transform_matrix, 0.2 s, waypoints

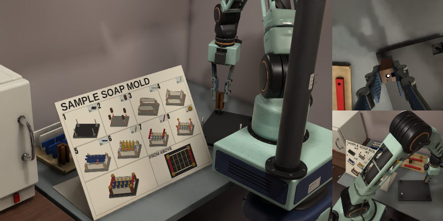R 428 -280 86, 0 0 -100, -92 -38 1, 23. Base. Camera -556 1011 796, 62 -65 -43, -71 -70 3
matrix: 0.381 -0.925 -0.005 0.428 -0.925 -0.381 -0.002 -0.280 0.000 0.005 -1.000 0.086; gripper: 0.023
base: 0.000 0.000 0.000

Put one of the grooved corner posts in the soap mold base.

matrix: 0.381 -0.925 -0.005 0.427 -0.925 -0.381 -0.002 -0.280 0.000 0.005 -1.000 0.080; gripper: 0.013
